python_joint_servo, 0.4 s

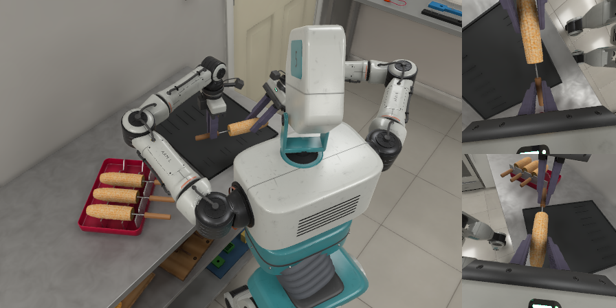R joints 99 52 -100 106 -58 51 -43, 463 -72 118, 5 68 -73, 100 -9 -1, 40. L joints 103 19 -93 87 101 -95 -27, 475 72 128, 0 6 -100, -100 8 0, 15. Torso joints 329. Base. Camera -488 435 1134, 62 -28 -73, -42 -91 -2
right.servo_j([1.722, 0.911, -1.749, 1.849, -1.009, 0.885, -0.746])
right.gripper.move(0.040)
left.servo_j([1.802, 0.337, -1.624, 1.514, 1.762, -1.663, -0.476])
left.gripper.move(0.015)
torso.move(0.329)
base.move(0.000, 0.000, 0.000)

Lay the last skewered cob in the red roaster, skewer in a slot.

right.servo_j([1.709, 0.886, -1.742, 1.857, -1.001, 0.837, -0.739])
right.gripper.move(0.035)
left.servo_j([1.792, 0.312, -1.602, 1.511, 1.778, -1.620, -0.459])
left.gripper.move(0.000)
